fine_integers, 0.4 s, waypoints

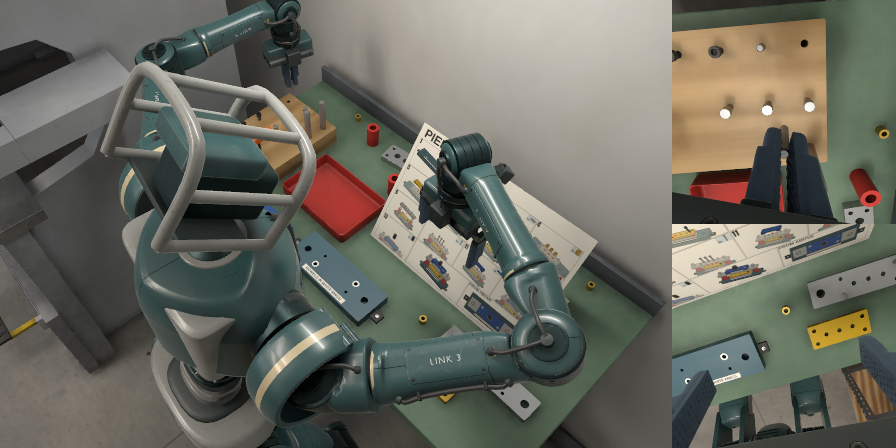R 395 -133 289, 0 0 -100, 0 -100 0, 110. L 480 504 178, 1 1 -100, 98 -20 1, 7. Base. Camera -116 -526 1160, 34 49 -80, 80 -59 -2
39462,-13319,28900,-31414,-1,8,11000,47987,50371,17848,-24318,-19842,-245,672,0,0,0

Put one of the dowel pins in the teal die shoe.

39470,-13314,28901,-31413,-1,-1,11000,42936,36280,19537,-23446,-20912,-61,0,0,2,0
